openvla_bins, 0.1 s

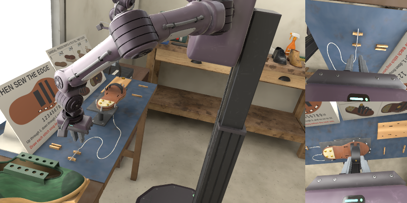R -171 -182 1194, -14 88 45, 21 -42 89, 25. L -274 137 963, -6 69 72, -97 -22 12, 14. Base. Camera 646, 14 -89 -44

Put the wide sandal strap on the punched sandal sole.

127 144 123 128 128 128 36 128 128 128 128 128 128 33 128 128 128
